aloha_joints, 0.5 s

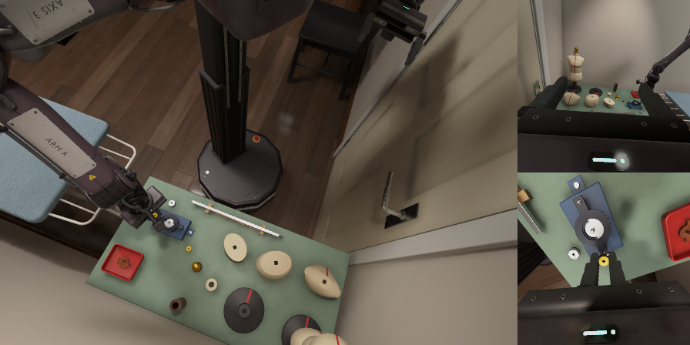R joints -44 86 -21 96 -26 -9 -101, 188 -496 77, 0 0 -100, 19 -98 0, 14. L joints -38 29 38 140 -65 31 -135, 326 149 483, 40 -91 -7, -91 -41 10, 110. Torso joints 931. Base. Camera 500 -417 886, -26 31 -92, 63 77 8
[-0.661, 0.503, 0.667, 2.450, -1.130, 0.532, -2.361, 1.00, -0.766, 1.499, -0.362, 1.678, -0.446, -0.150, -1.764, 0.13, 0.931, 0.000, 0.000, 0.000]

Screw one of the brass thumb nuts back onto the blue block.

[-0.663, 0.502, 0.667, 2.449, -1.130, 0.533, -2.364, 1.00, -0.775, 1.434, -0.302, 1.647, -0.492, -0.166, -1.819, 0.09, 0.931, 0.000, 0.000, 0.000]
